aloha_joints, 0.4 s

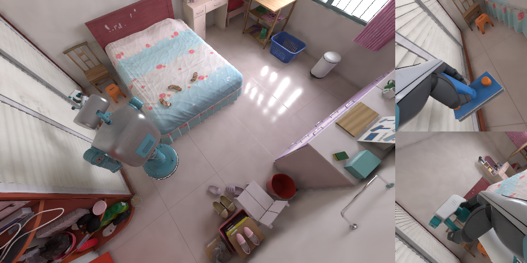R joints 49 -14 -34 83 -73 -79 144, 664 -94 1103, 100 -1 0, -1 -100 9, 41, tips 15 12 125, 20 71 125, 4 65 125. L joints 6 5 -23 83 -8 -43 19, 437 128 582, 0 0 -100, -99 16 0, 21, tips 15 -26 124, 21 -63 125, 4 -62 125. Torso joints 266. Base. Camera -709 116 2123, 22 -34 -91, -89 -46 -4
[0.113, 0.095, -0.399, 1.447, -0.135, -0.744, 0.332, 0.22, 0.015, -0.026, 0.124, 0.021, -0.063, 0.125, 0.004, -0.062, 0.125, 0.851, -0.237, -0.597, 1.441, -1.275, -1.386, 2.517, 0.43, 0.015, 0.012, 0.125, 0.020, 0.071, 0.125, 0.004, 0.065, 0.125, 0.266, 0.000, 0.000, 0.000]

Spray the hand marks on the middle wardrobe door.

[0.109, 0.097, -0.398, 1.455, -0.136, -0.747, 0.332, 0.07, 0.018, -0.059, 0.111, 0.020, -0.045, 0.119, 0.005, -0.048, 0.118, 0.851, -0.238, -0.597, 1.450, -1.276, -1.388, 2.504, 0.27, 0.017, 0.020, 0.124, 0.021, 0.065, 0.124, 0.005, 0.063, 0.124, 0.266, 0.097, 0.031, -0.056]
